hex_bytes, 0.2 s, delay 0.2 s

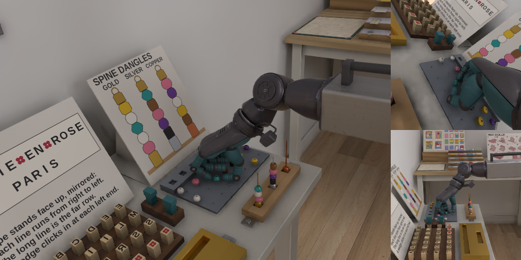R -6 498 610, -6 100 -5, -99 -6 12, 7, tips 18 30 104, 18 66 105, 6 36 87, -8 31 78, -18 32 70. Base. Camera 1300, -5 51 86, 99 11 0

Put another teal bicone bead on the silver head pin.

800800800800800800FFF7FF7F37FC80D7E47F3800800800800800800800800800800800800
